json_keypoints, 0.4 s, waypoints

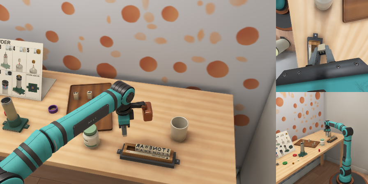R 292 -513 121, 0 1 -100, 95 -33 0, 22. Camera -550 -185 1118, 69 -33 -65, -44 -90 -1
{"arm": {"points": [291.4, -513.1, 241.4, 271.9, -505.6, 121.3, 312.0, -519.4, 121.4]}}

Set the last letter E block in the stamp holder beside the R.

{"arm": {"points": [242.3, -519.7, 209.0, 233.7, -513.1, 89.1, 249.8, -525.6, 89.0]}}
